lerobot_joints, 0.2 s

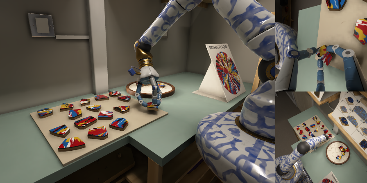R joints 10 39 17 100 9 73 29, 410 93 50, -52 28 -81, 72 -38 -59, 36, tips 0 -22 145, 25 11 146, -25 12 146. Torso joints 522. Base. Camera 28 541 294, 68 -66 -32, -69 -72 1
{"j1.pos": 10.1, "j2.pos": 38.9, "j3.pos": 17.1, "j4.pos": 99.7, "j5.pos": 9.3, "j6.pos": 73.4, "j7.pos": 29.0, "grip.pos": 25, "thumb_x.pos": 0.0, "thumb_y.pos": -22.1, "thumb_z.pos": 145.0, "index_x.pos": 24.9, "index_y.pos": 11.3, "index_z.pos": 146.0, "middle_x.pos": -25.2, "middle_y.pos": 11.9, "middle_z.pos": 145.8, "t1.pos": 522.3, "forward.pos": 0.0, "left.pos": 0.0, "turn_left.pos": 0.0}

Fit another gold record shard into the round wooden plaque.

{"j1.pos": 9.4, "j2.pos": 40.7, "j3.pos": 17.2, "j4.pos": 94.0, "j5.pos": 6.1, "j6.pos": 78.8, "j7.pos": 26.4, "grip.pos": 15, "thumb_x.pos": 0.0, "thumb_y.pos": -21.4, "thumb_z.pos": 144.2, "index_x.pos": 17.8, "index_y.pos": 10.0, "index_z.pos": 143.6, "middle_x.pos": -18.5, "middle_y.pos": 10.8, "middle_z.pos": 144.1, "t1.pos": 522.2, "forward.pos": 0.0, "left.pos": 0.0, "turn_left.pos": 0.0}
